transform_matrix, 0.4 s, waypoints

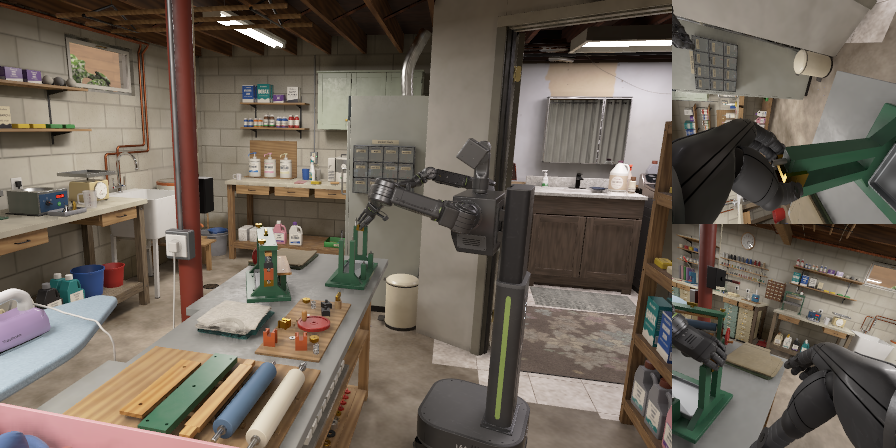R 501 -275 325, 13 52 -84, 95 18 26, 81, tips 13 -10 103, 18 89 104, 3 90 105, -11 90 102, -24 88 86. L 594 -36 200, 59 14 -80, -19 98 3, 23, tips 13 -22 105, 17 -58 105, 4 -57 105, -10 -57 103, -23 -54 92. Base. Camera -323 1961 667, 46 -86 -20, -88 -47 2
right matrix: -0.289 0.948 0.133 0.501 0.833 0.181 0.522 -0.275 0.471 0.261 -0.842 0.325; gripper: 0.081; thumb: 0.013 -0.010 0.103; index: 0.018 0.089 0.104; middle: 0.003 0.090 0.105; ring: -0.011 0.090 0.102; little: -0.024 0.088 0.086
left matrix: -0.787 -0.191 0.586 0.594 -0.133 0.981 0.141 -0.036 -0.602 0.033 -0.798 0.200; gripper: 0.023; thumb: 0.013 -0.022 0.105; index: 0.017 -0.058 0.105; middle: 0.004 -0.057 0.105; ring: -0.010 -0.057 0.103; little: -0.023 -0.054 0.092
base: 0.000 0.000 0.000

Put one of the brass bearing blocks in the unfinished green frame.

right matrix: -0.288 0.948 0.132 0.502 0.834 0.181 0.521 -0.275 0.471 0.260 -0.843 0.325
left matrix: -0.544 -0.186 0.818 0.593 -0.078 0.982 0.172 -0.036 -0.836 0.030 -0.548 0.189; gripper: 0.008; thumb: 0.013 -0.044 0.098; index: 0.018 -0.047 0.102; middle: 0.003 -0.050 0.103; ring: -0.010 -0.052 0.101
